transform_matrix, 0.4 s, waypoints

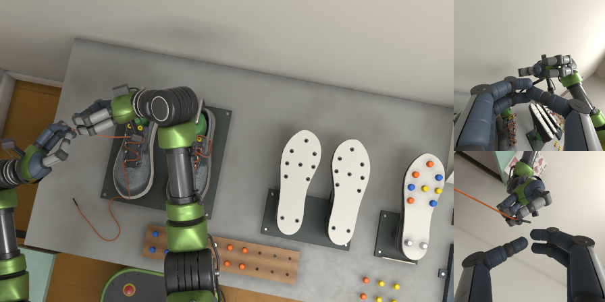R 630 166 387, -42 90 -12, -57 -16 81, 3, tips 0 -11 129, 12 10 131, -12 9 130. L 611 181 352, 75 -64 15, -56 -51 65, 0, tips 0 4 129, 12 -5 131, -12 -3 130. Base. Camera 489 -206 1452, 13 4 -99, 19 -98 -1
right matrix: -0.706 -0.570 -0.421 0.630 -0.406 -0.161 0.899 0.166 -0.581 0.806 -0.118 0.387; gripper: 0.003; thumb: 0.000 -0.011 0.129; index: 0.012 0.010 0.131; middle: -0.012 0.009 0.130
left matrix: 0.338 -0.562 0.755 0.611 0.572 -0.513 -0.639 0.181 0.747 0.648 0.148 0.352; gripper: 0.000; thumb: 0.000 0.004 0.129; index: 0.012 -0.005 0.131; middle: -0.012 -0.003 0.130
base: 0.000 0.000 0.000

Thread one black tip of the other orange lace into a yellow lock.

right matrix: -0.930 -0.336 -0.148 0.651 -0.112 -0.126 0.986 0.117 -0.350 0.933 0.079 0.370; thumb: 0.000 -0.011 0.130; index: 0.012 0.009 0.130
left matrix: -0.049 -0.482 0.875 0.615 0.310 -0.840 -0.445 0.187 0.950 0.249 0.190 0.327; thumb: 0.000 0.002 0.127; index: 0.012 -0.002 0.129; middle: -0.012 -0.001 0.129
